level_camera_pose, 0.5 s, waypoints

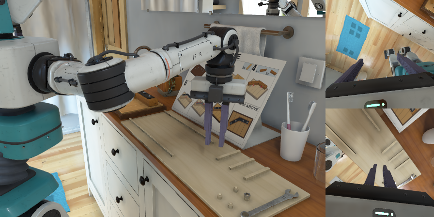R 134 344 654, 0 100 0, 94 0 -34, 24. L -649 216 1182, 1 100 0, 90 -1 -43, 128. Base. Camera 439, 0 36 93, 100 1 0
R533586414500600500594500466024 L338554546501600500590499457128 B500500500

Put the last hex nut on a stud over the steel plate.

R545590387500600500600500497024
